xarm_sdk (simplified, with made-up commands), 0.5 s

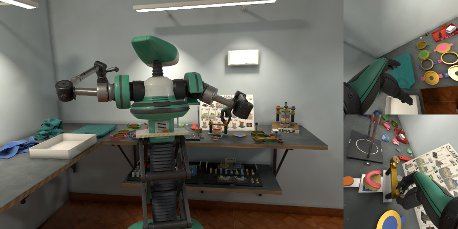R 312 -511 105, 0 -1 -100, 82 57 0, 14, tips 12 32 124, 25 63 125, 5 58 123, -10 41 57, -21 40 52. L 398 331 336, -1 1 -100, -100 -1 1, 96, tips 15 12 123, 21 -106 124, 4 -106 125, -13 -107 122, -28 -104 102. Base. Camera -1461 140 523, 97 -14 -19, -15 -99 -3
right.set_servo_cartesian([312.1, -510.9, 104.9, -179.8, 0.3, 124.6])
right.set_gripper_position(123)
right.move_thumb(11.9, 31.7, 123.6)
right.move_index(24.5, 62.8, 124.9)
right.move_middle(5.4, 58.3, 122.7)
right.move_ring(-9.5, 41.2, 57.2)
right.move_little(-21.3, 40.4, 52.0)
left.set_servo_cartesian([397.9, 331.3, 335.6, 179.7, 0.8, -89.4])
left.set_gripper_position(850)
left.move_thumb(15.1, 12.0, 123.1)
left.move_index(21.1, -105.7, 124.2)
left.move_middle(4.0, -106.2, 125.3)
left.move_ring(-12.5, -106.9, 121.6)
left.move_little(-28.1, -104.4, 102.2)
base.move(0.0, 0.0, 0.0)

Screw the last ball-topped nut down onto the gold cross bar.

right.set_servo_cartesian([310.3, -505.7, 104.7, -180.3, -0.2, 63.3])
right.set_gripper_position(3)
right.move_thumb(20.9, 51.1, 117.8)
right.move_index(22.2, 51.6, 121.0)
right.move_middle(5.4, 55.1, 121.7)
right.move_ring(-10.2, 42.9, 55.6)
right.move_little(-21.2, 41.1, 51.4)
left.set_servo_cartesian([398.0, 332.4, 335.6, 179.8, 0.7, -89.5])
base.move(0.0, 0.1, 0.0)
